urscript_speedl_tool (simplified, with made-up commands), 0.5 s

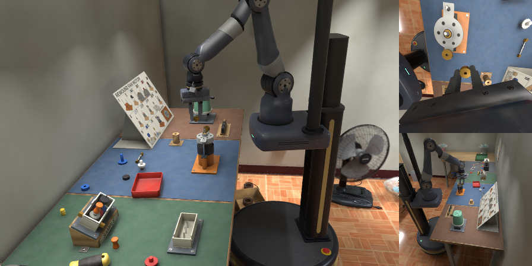R -37 486 1273, -1 100 1, -97 0 -23, 24. Base. Camera 668, -2 40 92, 100 5 0

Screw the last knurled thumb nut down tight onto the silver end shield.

speedl(in_tool([0.218, 0.006, -0.017, 0.00, 0.00, -0.68]), a=5)
rq_move(252)
set_base([0.000, 0.000, 0.000])
